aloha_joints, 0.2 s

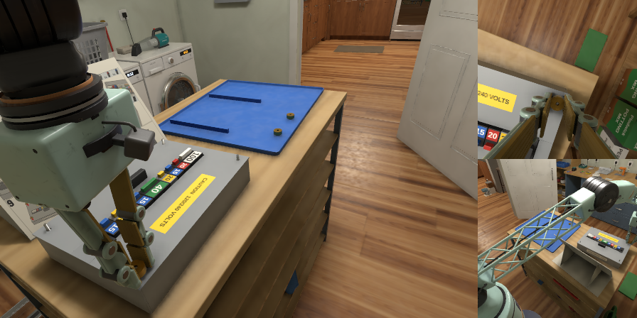R joints 20 66 50 0 65 146, 1021 -362 979, 0 0 -100, 23 -97 0, 24. Torso joints 220. Base. Camera 1305 -487 1312, -46 69 -55, 86 51 -9
[0.351, 1.145, 0.864, 0.003, 1.132, 2.553, 0.13, 0.220, 0.000, 0.000, 0.000]

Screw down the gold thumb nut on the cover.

[0.350, 1.145, 0.864, 0.003, 1.132, 2.668, 0.00, 0.220, 0.000, 0.000, 0.000]
